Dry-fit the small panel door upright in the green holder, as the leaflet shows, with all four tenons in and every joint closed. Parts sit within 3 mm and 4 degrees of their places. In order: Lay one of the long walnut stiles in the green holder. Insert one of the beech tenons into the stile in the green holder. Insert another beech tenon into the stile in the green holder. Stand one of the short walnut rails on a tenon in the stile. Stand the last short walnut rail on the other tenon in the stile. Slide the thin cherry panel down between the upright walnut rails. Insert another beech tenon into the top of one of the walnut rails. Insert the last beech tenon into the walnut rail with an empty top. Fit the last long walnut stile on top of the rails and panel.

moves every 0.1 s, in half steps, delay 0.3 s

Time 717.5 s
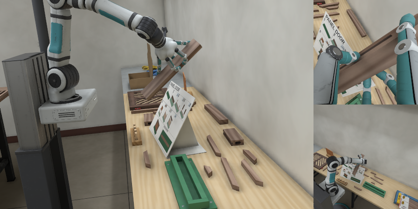C516 R519561614552564556539541417046t500468644i598465641m515527645r485526645l402465640e400482615

R501518436520532498500
R500520434520532498500
R497524433520530498500
R496524434520530498500
R491528434522530499500
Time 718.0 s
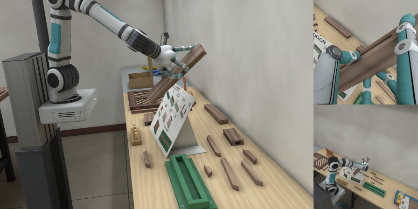C516 R521566596570553547514555418046t500468644i598465641m515527645r485526645l402465640e401482611

R489530435522530499500
R486532437522530499500
R482536439522530499500
R479538441522530499500
R477540442523530501500
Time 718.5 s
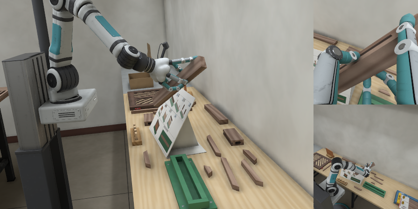C516 R520574578583544536493571430046t500468644i598465641m515527645r485526645l402465640e405484605

R475540443523530501500
R472544445521532500500
R468546447521532500500
R465548449521532500500
R465550449521532500500
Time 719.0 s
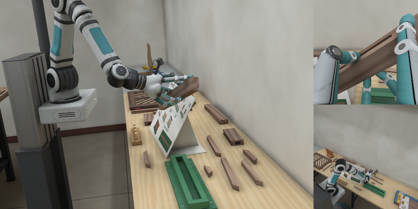C516 R514586561591537519476584450046t500468644i598465641m515527645r485526645l402465640e409487597

R463552450519532501500
R463554450519532501500
R463558450519532501500
R465564449518532499500
R471568447518532499500
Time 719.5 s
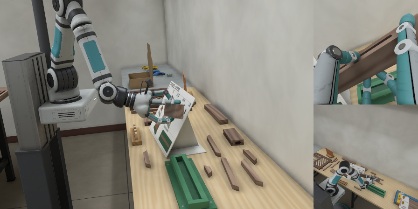C516 R505600546593536498465590476046t500468644i598465641m515527645r485526645l402465640e413491588

R480574447517532498500
R489578447514530497500
R504586450512524498500
R519588455508518498500
R529582466505514497500
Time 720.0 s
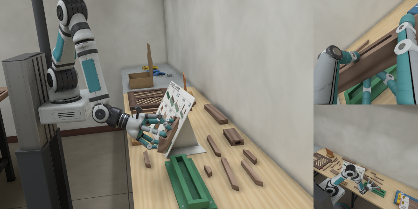C516 R499618532591536479463593499046t500468644i598465641m515527645r485526645l402465640e419499577

R529568475504510498500
R524546485
R513526491
R505510497
hold
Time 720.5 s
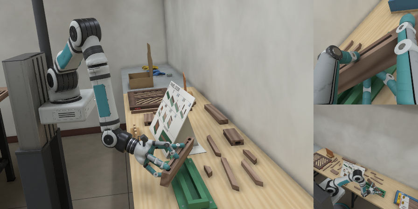C516 R505641521588537468465593510046t500468644i598465641m515527645r485527645l402465641e433520563

R499496503502502499500
hold
hold
hold
hold
